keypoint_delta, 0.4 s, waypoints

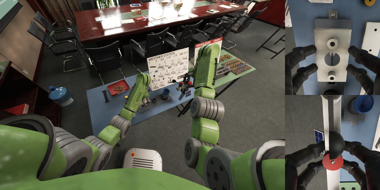R 341 535 457, 0 100 -1, -42 1 91, 16, tips 18 -15 145, 18 17 145, -18 17 145, -18 -16 145. L 6 691 415, 0 100 0, -41 0 91, 51, tips 18 33 146, 18 -34 146, -18 -34 146, -18 33 146. Base. Camera 808, 0 83 56, 100 0 0

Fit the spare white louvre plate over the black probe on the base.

R499499500495499513507499486t500538474i501447454m501448459r501551457 L501523500503499487491499513t500485496i500523494m500522495r500480496 B500500500
